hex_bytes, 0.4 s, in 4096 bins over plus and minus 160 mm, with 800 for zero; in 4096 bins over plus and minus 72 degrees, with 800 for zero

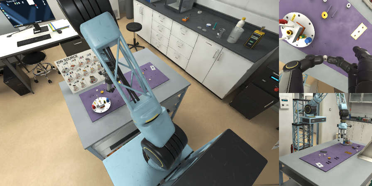R -201 786 647, 1 100 0, 40 0 92, 8, tips 0 -18 157, 30 94 176, 0 14 159, -30 103 173. Base. Camera 913, 0 80 61, 100 0 0

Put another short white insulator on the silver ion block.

A784AA76E800800800FFF800800800800800800800800800800800800800800800
